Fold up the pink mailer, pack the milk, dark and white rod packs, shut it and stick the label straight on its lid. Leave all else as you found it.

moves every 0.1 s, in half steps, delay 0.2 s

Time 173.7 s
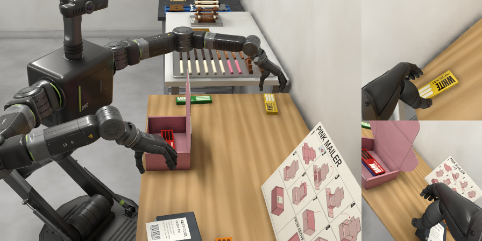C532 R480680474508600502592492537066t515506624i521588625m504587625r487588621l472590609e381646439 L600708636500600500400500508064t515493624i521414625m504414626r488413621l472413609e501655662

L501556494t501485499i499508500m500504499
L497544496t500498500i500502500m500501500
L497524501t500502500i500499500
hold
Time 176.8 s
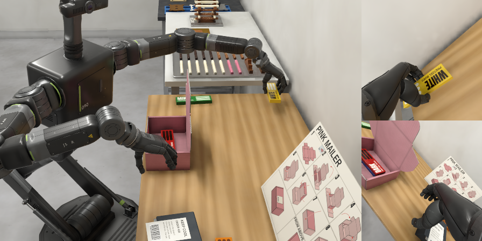C532 R480680474508600502592492537066t515506624i521588625m504587625r487588621l472590609e381646439 L601701635500600500400500508044t515483625i521425625m504425625r488425622l472429609e501653662

L426462422497520496500
L427462420498520495500e481488526
L429462421499520497500e486488518
L429462421499522497500e488490514
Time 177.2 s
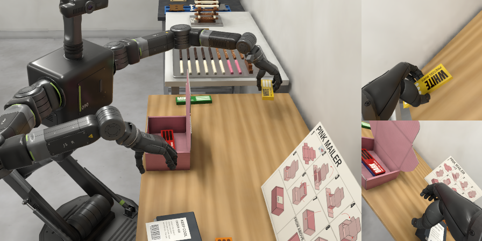C532 R480680474508600502592492537066t515506624i521588625m504587625r487588621l472590609e381646439 L589693621503600499402503520044t515483625i521425625m504425625r488425622l472429609e496651669

L429462421497522496500e494492508
L428462423497520496500e495490504
L429462421499520497500
L429462421499520497500
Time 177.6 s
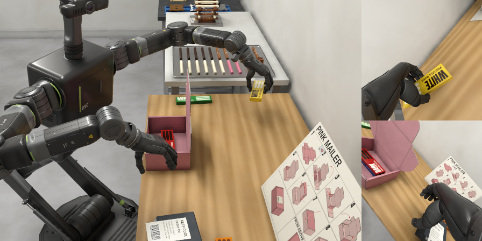C532 R480680473508600502592492537066t515506624i521588625m504587625r487588621l472590609e382646439 L576687606506600498406506533044t515483625i521425625m504425625r488425622l472429609e494649671

L433466426499520497500
L456476452
L480488478498506499500
hold
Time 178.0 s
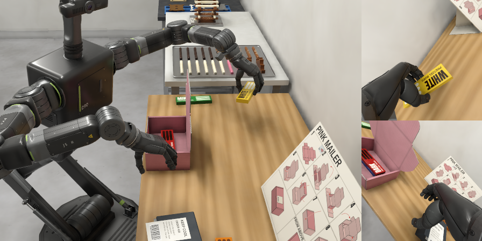C532 R480680473508600502592492537066t515506624i521588625m504587625r487588621l472590609e381646439 L563680591508600497411508545044t515483625i521425625m504425625r488425622l472429609e495648669

hold
Lm500503500r500502499
hold
L497496501 B499500501
